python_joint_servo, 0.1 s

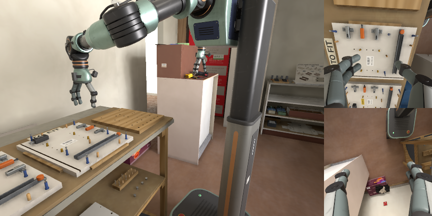R joints -16 87 130 78 -80 -50, 351 -380 280, 0 0 -100, 0 100 0, 126, tips 0 -75 146, 12 74 147, -12 74 147. L joints -8 67 97 66 -85 19, 400 525 195, 0 0 -100, -97 -22 0, 79, tips 0 48 145, 12 -48 147, -12 -47 146. Torso joints 900. Base. Camera -333 864 393, 63 -72 -29, -76 -65 0
right.servo_j([-0.272, 1.525, 2.262, 1.361, -1.391, -0.867])
right.gripper.move(0.126)
right.move_thumb(0.000, -0.075, 0.146)
right.move_index(0.012, 0.074, 0.147)
right.move_middle(-0.012, 0.074, 0.147)
left.servo_j([-0.137, 1.165, 1.692, 1.151, -1.477, 0.336])
left.gripper.move(0.079)
left.move_thumb(0.000, 0.048, 0.145)
left.move_index(0.012, -0.048, 0.147)
left.move_middle(-0.012, -0.047, 0.146)
torso.move(0.900)
base.move(0.000, 0.000, 0.000)

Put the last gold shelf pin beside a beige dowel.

left.servo_j([-0.130, 1.176, 1.699, 1.165, -1.487, 0.344])
left.gripper.move(0.080)
left.move_thumb(0.000, 0.049, 0.145)
left.move_index(0.012, -0.048, 0.146)
left.move_middle(-0.012, -0.048, 0.146)
